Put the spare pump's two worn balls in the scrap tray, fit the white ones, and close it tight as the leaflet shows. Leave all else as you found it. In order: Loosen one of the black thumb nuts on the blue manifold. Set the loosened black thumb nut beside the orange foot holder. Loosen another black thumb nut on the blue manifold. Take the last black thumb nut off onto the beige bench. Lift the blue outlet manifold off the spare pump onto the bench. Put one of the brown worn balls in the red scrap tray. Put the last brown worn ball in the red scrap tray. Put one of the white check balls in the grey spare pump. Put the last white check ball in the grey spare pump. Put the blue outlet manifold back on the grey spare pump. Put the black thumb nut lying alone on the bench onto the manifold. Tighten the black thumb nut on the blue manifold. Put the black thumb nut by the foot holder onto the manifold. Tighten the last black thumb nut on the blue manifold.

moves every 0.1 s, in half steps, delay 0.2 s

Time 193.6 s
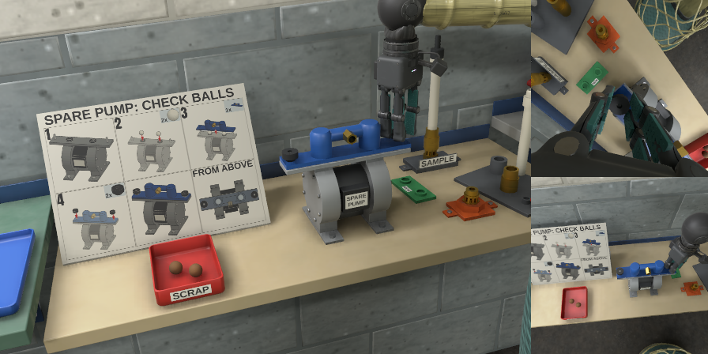C527 R561604505500600500425500434028e679559518

R500500500500604500500
R500500500501604498500
R500500500501604498500e501466488
R500500500501604498500
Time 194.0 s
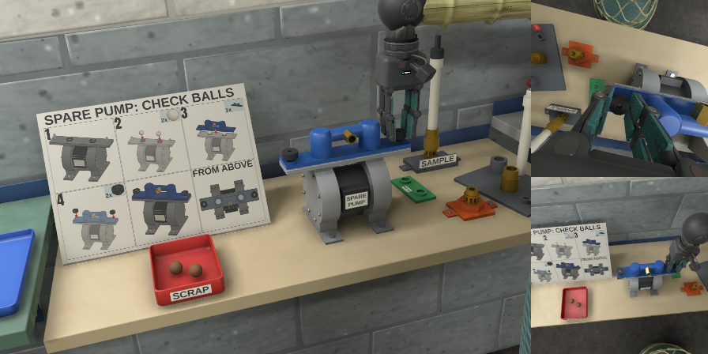C527 R561604505500600500400500503028e680552516

R500500500501604498500
R500500500501604498500e499466487
R500500500501602498500
R500500500501602498500
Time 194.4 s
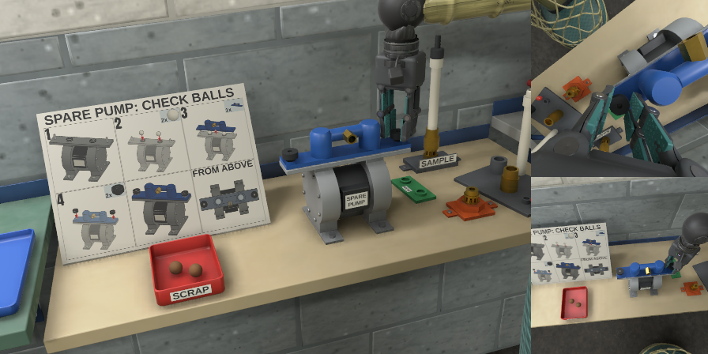C527 R561604505499600500432500573028e680545513

R500500500501604498500
R500500500501604498500
R500500500501604498500e494462482
R500500500501604498500
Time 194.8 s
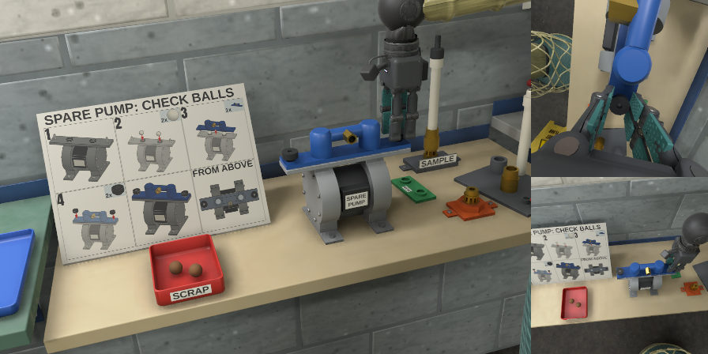C527 R561604505499600500503500600028e680536509

R500500500501604498500
R500500500501604498500
R500500500501604498500
R502500501501604498500
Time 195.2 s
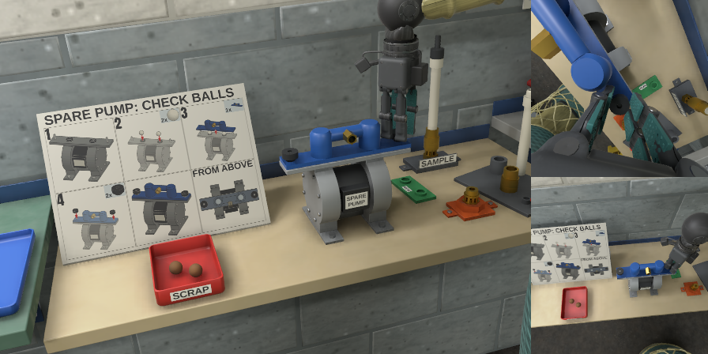C527 R561604505500600500573500568028e679527504

R502500501501602498500e489456470
R502500501501602498500
R502500501501604498500
R502500501501604498500
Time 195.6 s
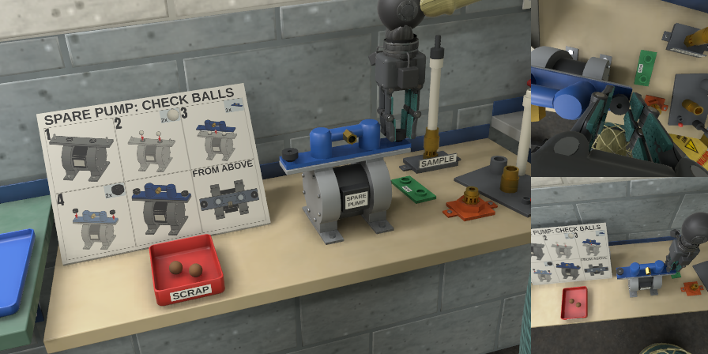C527 R561604505499600499600501497028e676517497

R502500501503604497500
R502500501501604496500
R501500502501602496500e470450455
R501500502501576496500
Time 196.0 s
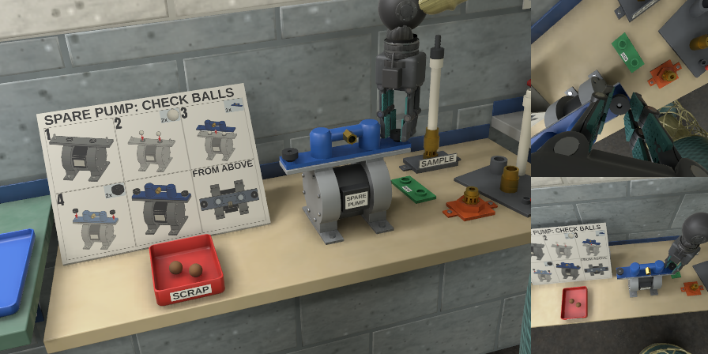C527 R561604505499600500569500427028e672505488

R501500502501534496500
R501500502501508498500
hold
R501500502501498498510
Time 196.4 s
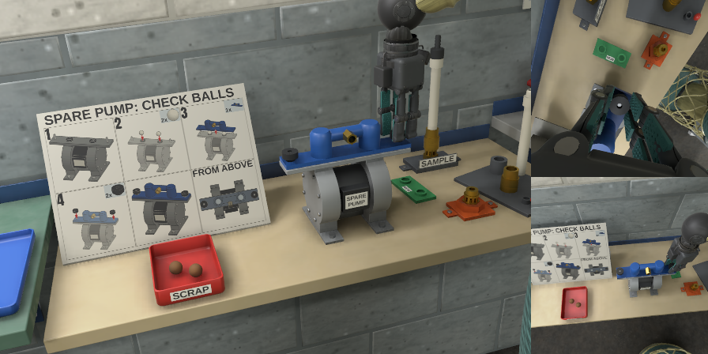C527 R561604505499600500539500408028e669500483

R501500502501498498508
hold
hold
hold
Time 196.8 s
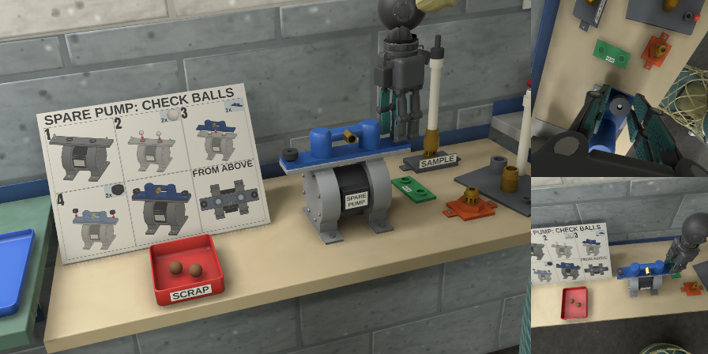C527 R561604505500600500540500408036e669500483

R501500498500472500500
R501500498500430500500
R500500500498404499500
R499500502498398499500
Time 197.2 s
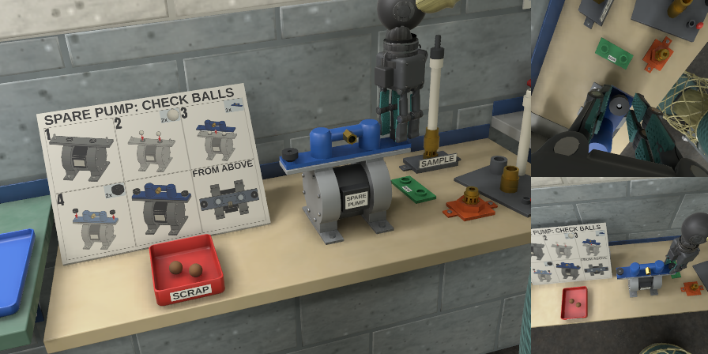C527 R561604505500600500561500421036e671504487

R500500500499396502500
R501502498499396502500
R500502500500396500500
R498502499500396500500
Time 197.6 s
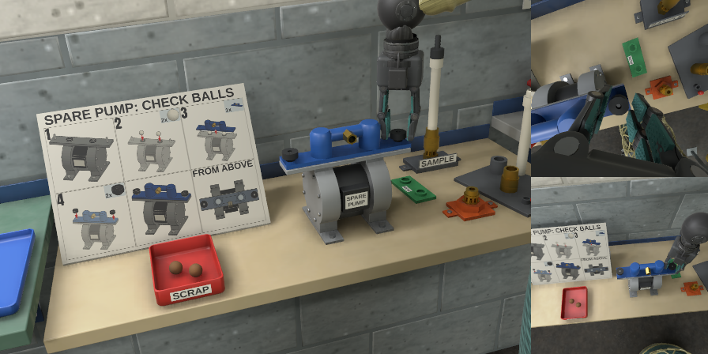C527 R561604505500600500599500487036e676515496

R498500499498396499500e513554537
R500500500498396499500
R500500500500398500500
R498500499500398500500
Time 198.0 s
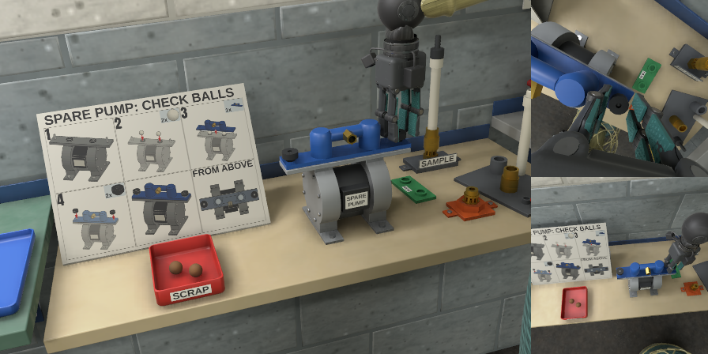C527 R561604505500600500579500561036e679526503

R499500498500396500500
R500502500498396499500e506550526
R500500500498396499500
R498500499500396500500
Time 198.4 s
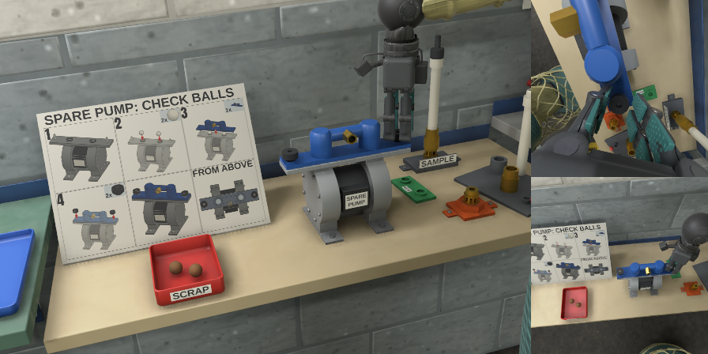C527 R561604505500600500513500599036e680536509

R499500498500396500500
R499500498500396500500
R500500500498398499500e499546518
R500500500498396499500
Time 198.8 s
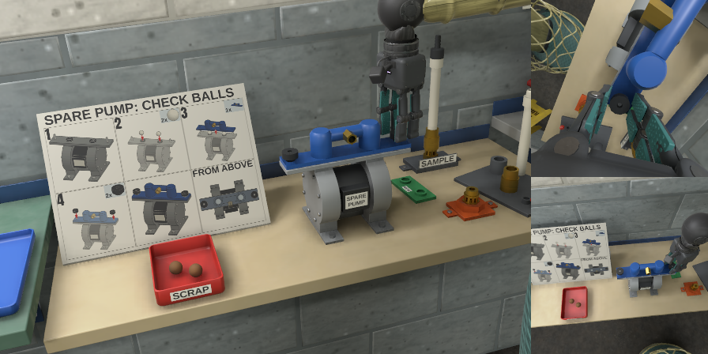C527 R561604505500600500439500579036e680544512

R500502500500396500500
R498500499500396500500
R498500499500396500500
R500500500500398500500
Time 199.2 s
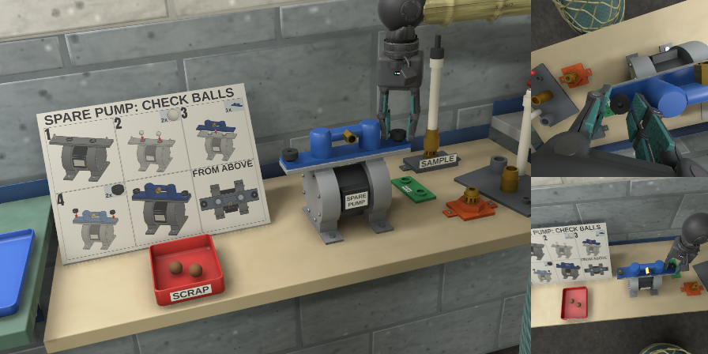C527 R561604505500600500401500513036e680552515

R500500500500398500500e497536512
R499500498498396499500
R498500499498424499500
R500500500500466500500
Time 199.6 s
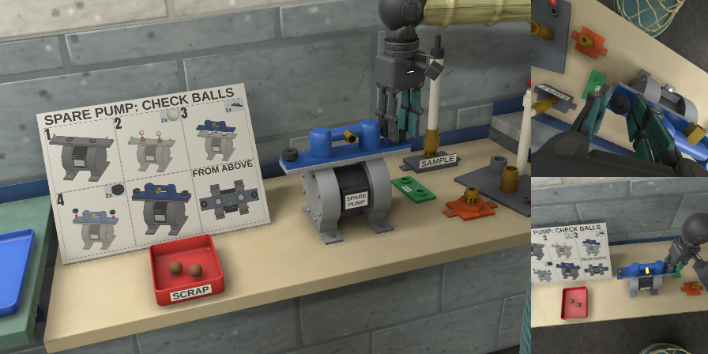C527 R561604505500600500421500439036e679560518

hold
hold
R498500499500500500482
hold
